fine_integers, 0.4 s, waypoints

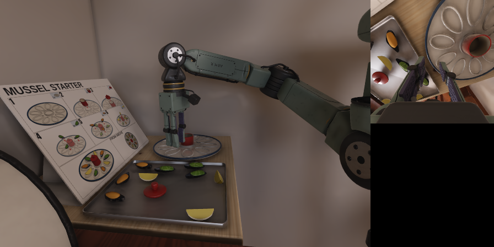R 669 -181 73, 0 -1 -100, -44 -90 1, 34. Base. Camera 527 411 270, 18 -95 -24, -98 -18 -5
66894,-18079,7293,30542,-7087,8,3377,0,0,0

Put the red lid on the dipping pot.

67871,-2245,7067,29430,-11060,-5,3376,0,-12,-1
